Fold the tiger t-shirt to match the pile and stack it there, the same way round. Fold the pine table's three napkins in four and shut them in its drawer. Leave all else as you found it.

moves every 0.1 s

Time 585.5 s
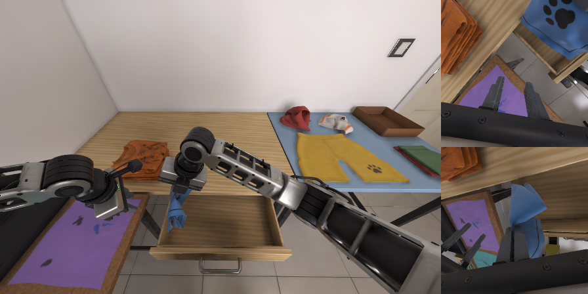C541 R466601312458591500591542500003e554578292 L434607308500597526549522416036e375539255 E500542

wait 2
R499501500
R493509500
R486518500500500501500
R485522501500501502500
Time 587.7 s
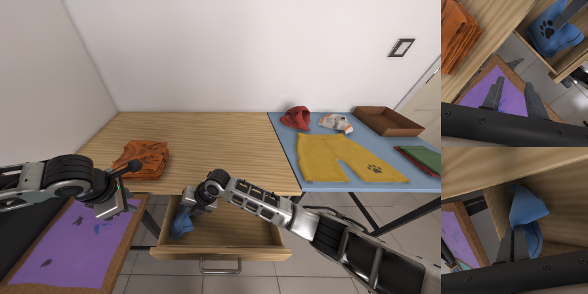C541 R471634313445584500584555499003e565590279 L434607308500597526549522416036e375539255 E500542

R516514500500500502500
R516513500500500502500
R516513500500500502500
R515513500500500503500
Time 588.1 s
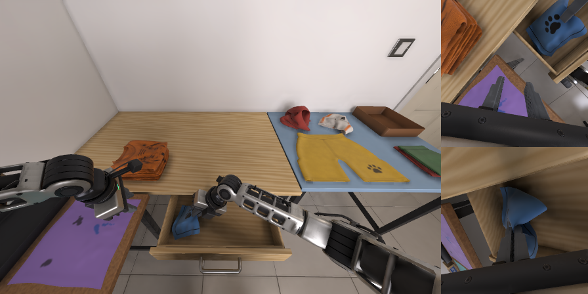C541 R478640313443582500582557500003e571592276 L434607308500597526549522416036e375539255 E500542

R514514500
R513513500500500502500
R512513500500500502500
R511513500
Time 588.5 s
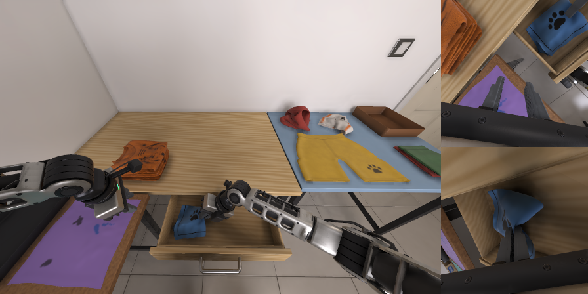C541 R484646313440580500580560499003e576593272 L434607308500597526549522416036e375539255 E500542

R510512501500500501500
R509511500500500502500
R508511500
R507509500500501501500
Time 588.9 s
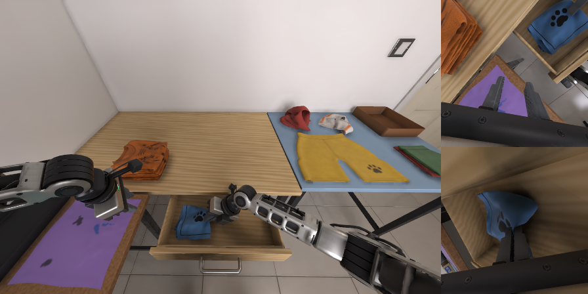C541 R488651313439579500579561499003e578593270 L434607308500597526549522416036e375539255 E500542

R505507500
R504507500
R503506500
R502504500
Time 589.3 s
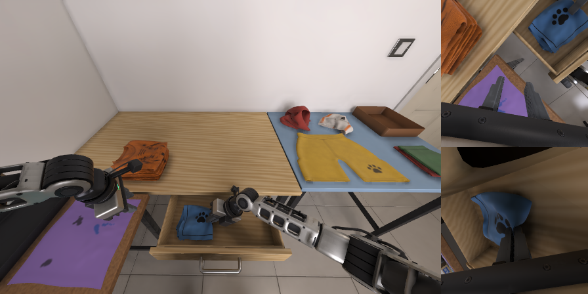C541 R489654313438579501579562499003e578594269 L434607308500597526549522416036e375539255 E500542

hold
hold
hold
R502500500
R505500500
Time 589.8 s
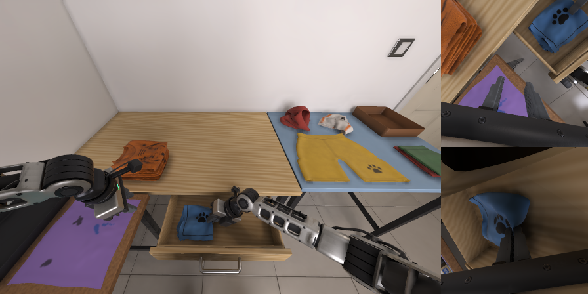C541 R490654313438579501579562499003e579594269 L434607308500597526549522416036e375539255 E500542

R507500501
R507500501
R505500501
R504500500500499500510
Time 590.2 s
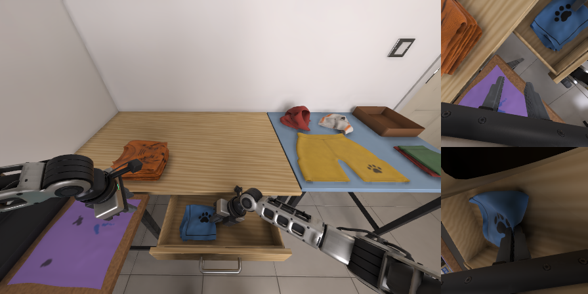C541 R493654313438579501579562499003e581593268 L434607308500597526549522416036e375539255 E500542

R503500500500500500506
R502499501500500500505
R501498500
R501497500500500500509
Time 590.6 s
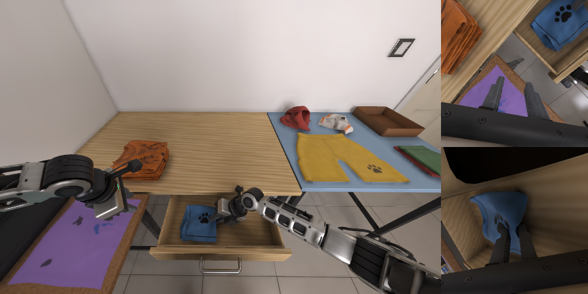C541 R494654313438579500579562499016e581593268 L434607308500597526549522416036e375539255 E500542

R502497500
R503496500
R506495500
R509495500e510495501
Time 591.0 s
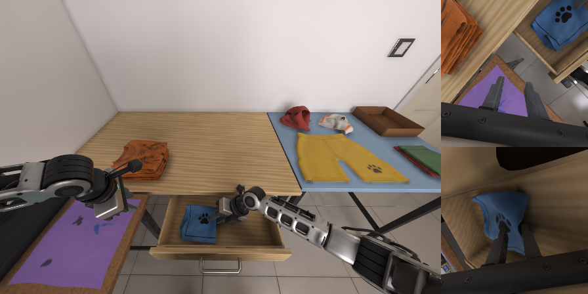C541 R495652313438579500579562499025e583593268 L434607308500597526549522416036e375539255 E500542

R512494500
R513492500
R510489500
R507486500
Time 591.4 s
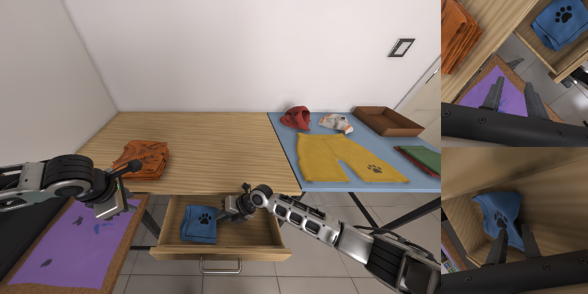C541 R500648313438579500579562499025e588590268 L434607308500597526549522416036e375539255 E500542

R506483500
R505481500
R505480500
R506481500500499499500
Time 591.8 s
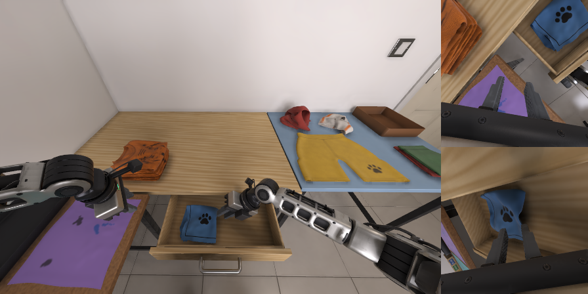C541 R503640313438579501579562499025e592588268 L434607308500597526549522416036e375539255 E500542

R509483500504494495500
R512484500507489492503
R516484499508487490500
R519485498508486489500
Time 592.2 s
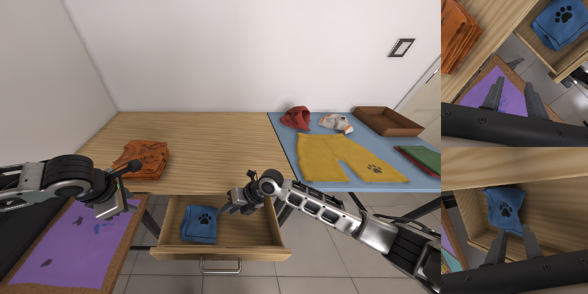C541 R508633313447585500584552515028e596583271 L434607308500597526549522416036e375539255 E500542

R521485498508486489500
R524485498508486489500
R527485497508487489500
R528484497508487489503
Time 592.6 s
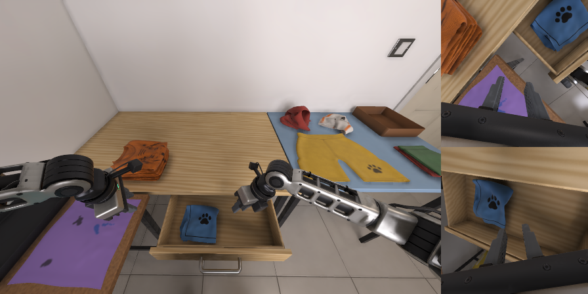C541 R518626312462592502586535539028e601576274 L434607308500597526549522416036e375539255 E500542

R531484497508486489500
R533485496508486489500
R535485496508487489500
R538485496508487489503
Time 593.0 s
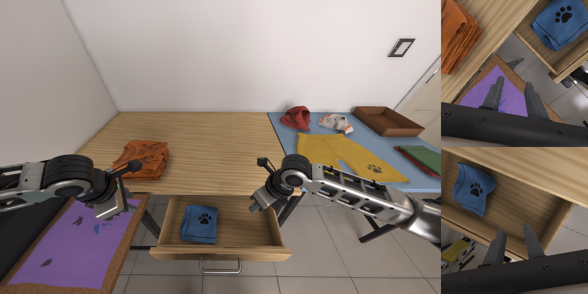C541 R533619311477597508580514559031e609568272 L434607308500597526549522416036e375539255 E500542

R540485496508486489500
R542485496508486489500
R544485496508487489500
R545485496508487489503
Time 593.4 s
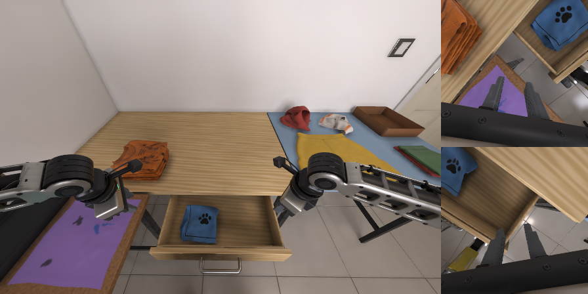C541 R551612309490598517566494575034e620558265 L434607308500597526549522416036e375539255 E500542

R547485495508487489500
R545486495507487490500
R528492497504492494500
R509497499
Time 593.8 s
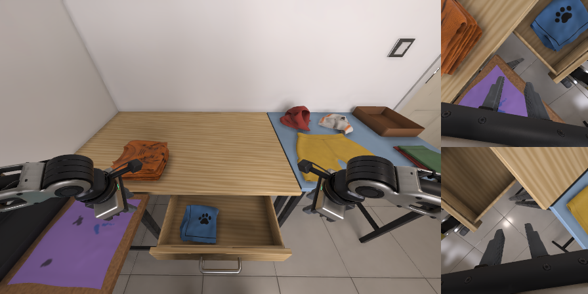C541 R568607307500597526551478583037e628546253 L434607308500597526549522416036e375539255 E500542

hold
hold
hold
B498500504
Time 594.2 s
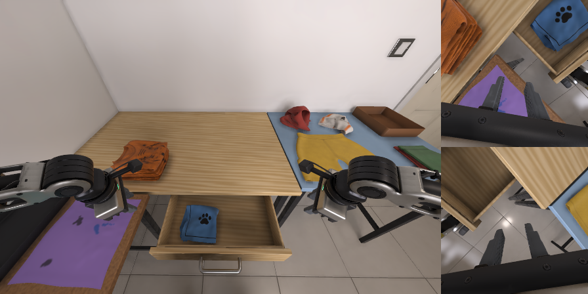C541 R569607307500597526551478583037e628546252 L434607308500597526549522416036e375539255 E500542

B495500510
R500500500 B492500517
B489500524
B486500531
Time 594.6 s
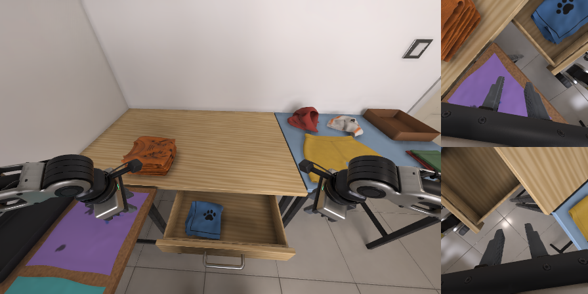C541 R569607307500597525551478583037e628546251 L434607308500597526549522416036e375539257 E500542

L499500499 B483499537
B480499543
R500500500 B477499550
R499500500 B474499555
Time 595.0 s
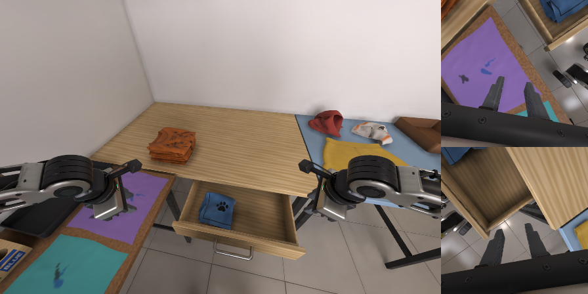C541 R569607307500597525551478583037e629546251 L434607308500597526549522416036e375539259 E500542

B472498560
B470498565
B468498570
B466498573
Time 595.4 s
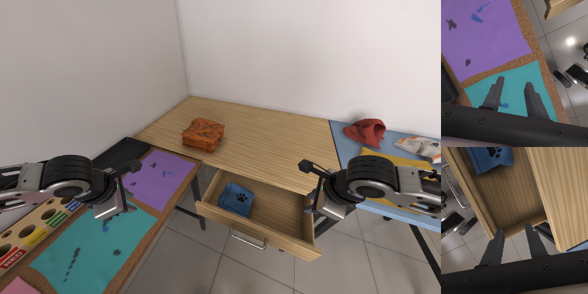C541 R568607307500597525551478583037e629546251 L434607308500597526549522416036e376539260 E500542

B465498576
R500500500 B464497578
L500500500 B463497581
B462497582
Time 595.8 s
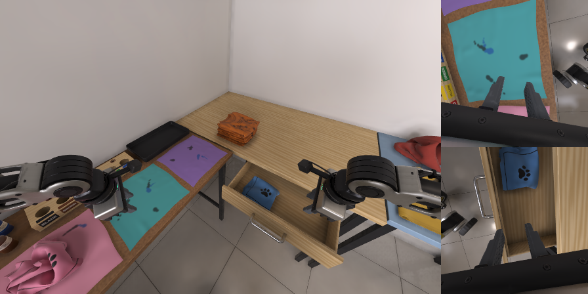C541 R568607307500597525551478583037e629546251 L434607308500597526549522416036e376539261 E500542

B461497583
B461497583
B462497583
B462497583
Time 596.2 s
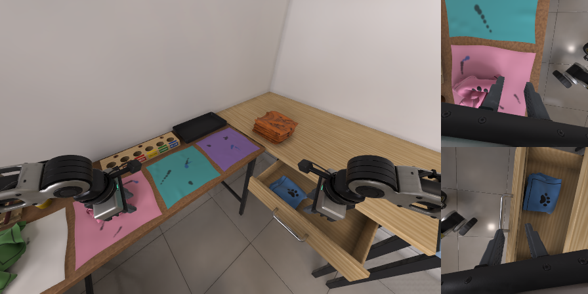C541 R568607307500597525551478583037e629546251 L434607308500597526549522416036e376539261 E500542

L500500500 B463497581
B464497578
B465498576
B467498573
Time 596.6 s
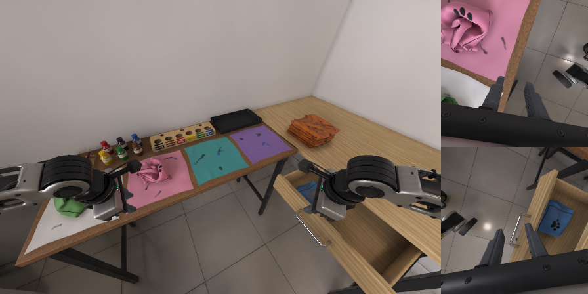C541 R568607307500597525551478583037e629546251 L434607308500597526549522416036e376539260 E500542

B468498569
B470498564
B473499559
B475499554
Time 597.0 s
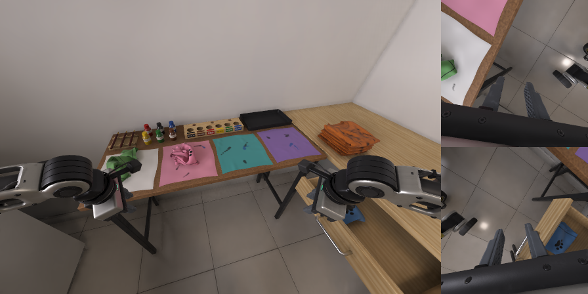C541 R568607307500597525551478583037e628546252 L434607308500597526549522416036e375539259 E500542

B477499549
R501500500 B480499543
L501500500 B483499537
L501500501 B486500530
